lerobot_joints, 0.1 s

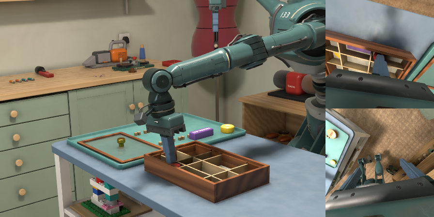R joints 138 53 -109 115 -56 97 -121, 356 -217 322, 0 0 -100, 0 -100 0, 110. L joints 85 46 -108 16 -74 87 11, 496 605 55, -14 1 -99, 65 -76 -10, 0. Torso joints 399. Base. Camera 412 1850 495, 8 -97 -24, -100 -7 -3
{"right_j1.pos": 138.2, "right_j2.pos": 52.5, "right_j3.pos": -108.9, "right_j4.pos": 114.7, "right_j5.pos": -55.9, "right_j6.pos": 97.1, "right_j7.pos": -120.6, "right_grip.pos": 100, "left_j1.pos": 84.5, "left_j2.pos": 45.6, "left_j3.pos": -108.4, "left_j4.pos": 16.4, "left_j5.pos": -73.9, "left_j6.pos": 86.9, "left_j7.pos": 11.0, "left_grip.pos": 0, "t1.pos": 399.2, "forward.pos": 0.0, "left.pos": 0.0, "turn_left.pos": 0.0}

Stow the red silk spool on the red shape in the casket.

{"right_j1.pos": 138.2, "right_j2.pos": 52.5, "right_j3.pos": -108.9, "right_j4.pos": 114.6, "right_j5.pos": -56.0, "right_j6.pos": 97.1, "right_j7.pos": -120.6, "right_grip.pos": 100, "left_j1.pos": 83.0, "left_j2.pos": 44.4, "left_j3.pos": -108.0, "left_j4.pos": 13.9, "left_j5.pos": -73.4, "left_j6.pos": 86.3, "left_j7.pos": 9.9, "left_grip.pos": 0, "t1.pos": 399.2, "forward.pos": 0.1, "left.pos": 0.0, "turn_left.pos": 0.0}
